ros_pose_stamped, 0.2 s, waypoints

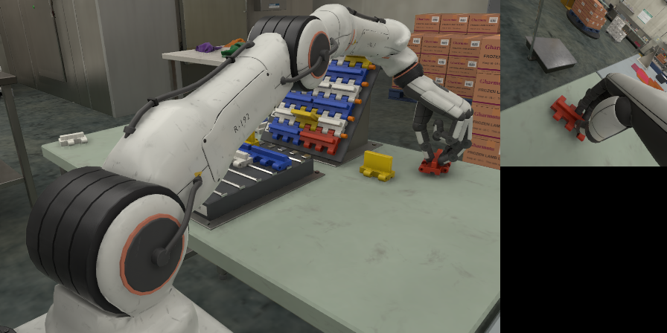R 869 24 42, 0 -1 -100, 43 -90 1, 7, tips 21 50 176, 33 80 178, 8 76 177, -14 57 86, -30 57 78. Base. Camera -85 -353 402, 64 68 -37, 72 -69 -3
pose: {position: {x: 0.8695, y: 0.0236, z: 0.0422}, orientation: {x: 0.975, y: 0.223, z: 0.000, w: 0.005}}
gripper: {position: 0.0066}
thumb: {thumb_x: 0.0209, thumb_y: 0.0498, thumb_z: 0.1758}
index: {index_x: 0.0335, index_y: 0.0798, index_z: 0.1775}
middle: {middle_x: 0.0083, middle_y: 0.0757, middle_z: 0.1770}
ring: {ring_x: -0.0136, ring_y: 0.0573, ring_z: 0.0862}
little: {little_x: -0.0297, little_y: 0.0574, little_z: 0.0781}
base: {forward: 0.0000, left: 0.0000, turn_left: 0.000}

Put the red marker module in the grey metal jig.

pose: {position: {x: 0.8382, y: 0.0235, z: 0.0985}, orientation: {x: 0.975, y: 0.223, z: 0.000, w: 0.004}}
gripper: {position: 0.0000}
thumb: {thumb_x: 0.0231, thumb_y: 0.0650, thumb_z: 0.1712}
index: {index_x: 0.0318, index_y: 0.0715, index_z: 0.1746}
middle: {middle_x: 0.0077, middle_y: 0.0672, middle_z: 0.1730}
ring: {ring_x: -0.0137, ring_y: 0.0585, ring_z: 0.0810}
little: {little_x: -0.0301, little_y: 0.0585, little_z: 0.0742}
base: {forward: 0.0001, left: 0.0003, turn_left: 0.000}
